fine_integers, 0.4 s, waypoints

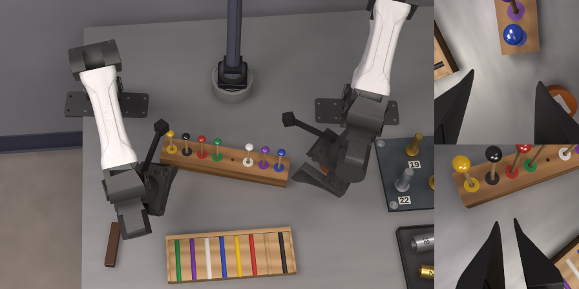R 280 -126 107, -41 38 -83, 34 91 25, 18. L 258 157 99, 7 -32 -95, -86 46 -21, 75. Camera 966 -9 1488, -48 -1 -88, -3 100 0
27964,-12642,10718,-3713,-25888,-4514,1811,25812,15663,9916,15105,-25912,4744,7500

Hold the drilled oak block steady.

25418,-9913,8405,-5162,-23251,-3758,1811,23573,13116,8013,17263,-22945,4417,7500
